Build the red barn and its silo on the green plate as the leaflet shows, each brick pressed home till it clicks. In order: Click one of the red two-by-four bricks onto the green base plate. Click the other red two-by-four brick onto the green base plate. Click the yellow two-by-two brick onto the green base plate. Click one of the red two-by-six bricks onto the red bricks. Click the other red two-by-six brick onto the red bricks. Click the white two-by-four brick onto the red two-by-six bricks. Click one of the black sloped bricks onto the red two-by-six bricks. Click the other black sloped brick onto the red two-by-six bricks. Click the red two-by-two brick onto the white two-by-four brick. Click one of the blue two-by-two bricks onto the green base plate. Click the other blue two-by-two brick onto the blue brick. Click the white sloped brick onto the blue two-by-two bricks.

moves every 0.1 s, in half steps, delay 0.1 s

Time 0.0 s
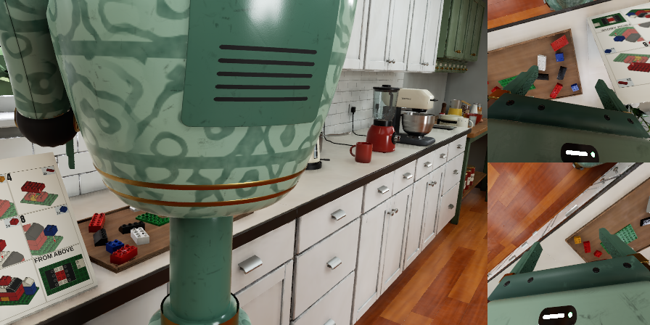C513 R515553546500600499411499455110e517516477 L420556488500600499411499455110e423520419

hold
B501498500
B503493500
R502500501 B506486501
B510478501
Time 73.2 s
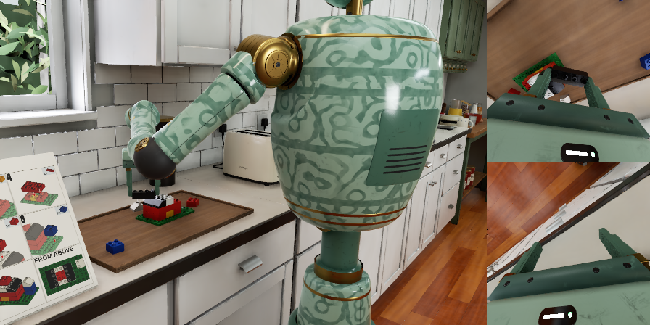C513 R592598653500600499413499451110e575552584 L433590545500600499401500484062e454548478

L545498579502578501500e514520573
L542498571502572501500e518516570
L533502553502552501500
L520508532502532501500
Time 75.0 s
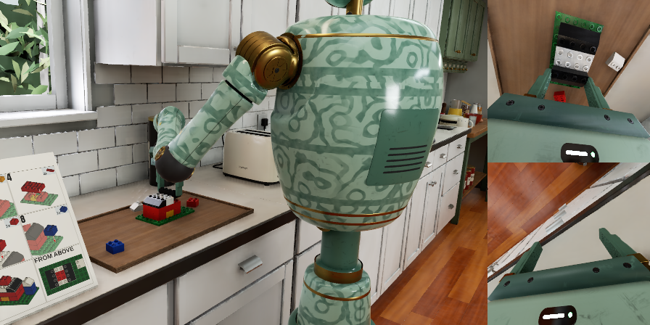C513 R592598653500600499413499451110e575552584 L447596567500600500417500556062e461555498

L499508497
L499506497
L499508497
L500510500
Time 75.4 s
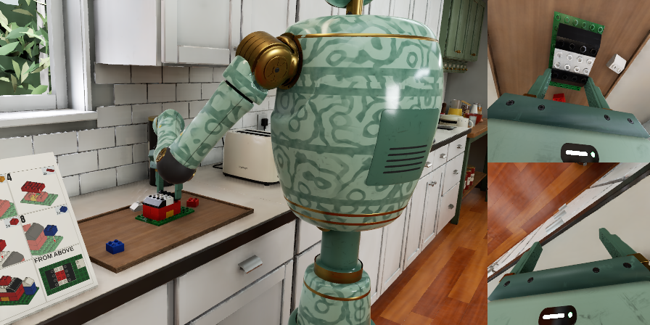C513 R593598653500600499413499451110e575552584 L446598567500600500417500556062e462556498

L500514500
L500522500e513512500
L500528500e516514499
L500526500
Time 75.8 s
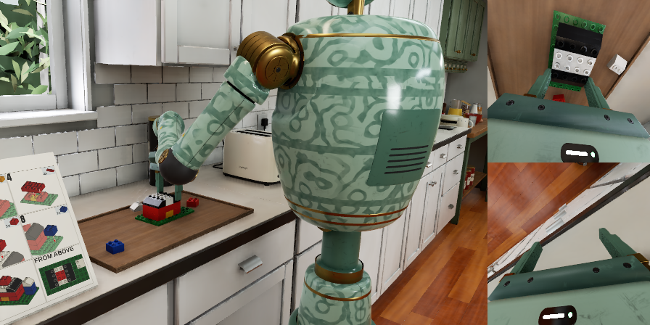C513 R593598652499600499413499451110e575552584 L446599567500600500417500556063e463557498

L501522498
L501512498
L501502498
L501500498
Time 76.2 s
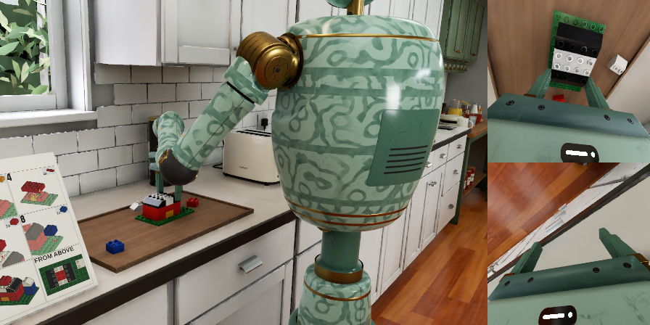C513 R593598653500600499413499451110e575552584 L446599567500600500417500556062e463557498

hold
hold
hold
L500496500
L500492500
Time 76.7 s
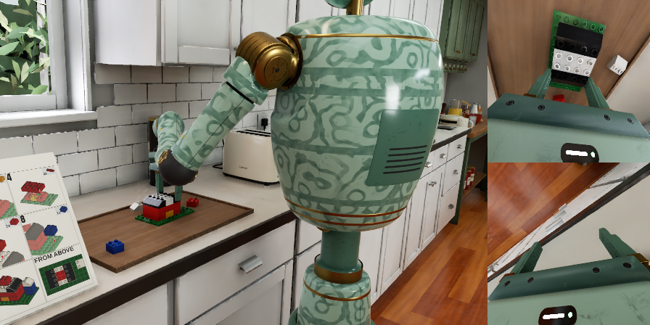C513 R593598653500600499413499451110e575552584 L446599567500600500417500556062e463557498

hold
hold
hold
hold
hold
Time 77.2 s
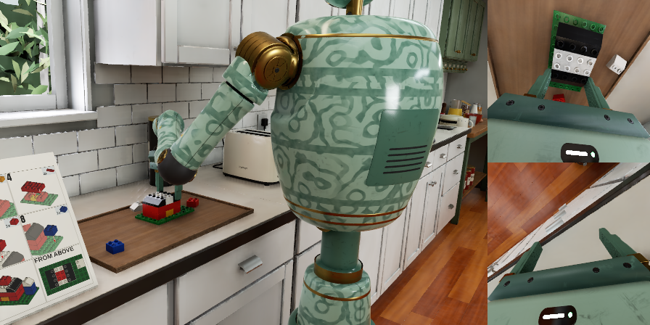C513 R592598653500600499413499451110e575552584 L446598567500600500417500556062e462556498

L503496499
hold
hold
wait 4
L504490502490500506500
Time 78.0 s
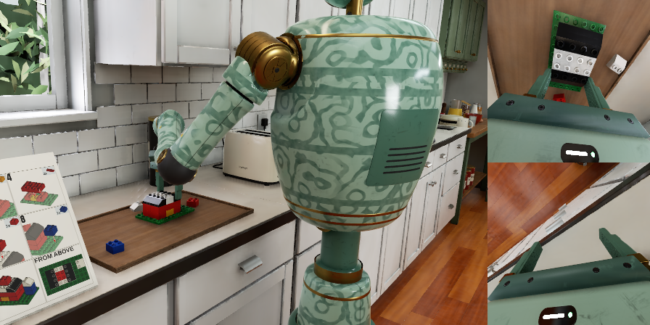C513 R592598653500600499413499451110e575552584 L446598567500600500417500556062e462556498

L506482505481500511500
L507478510478500514500
L507476510477500516500e470464541
L505478504480502515500e467460533
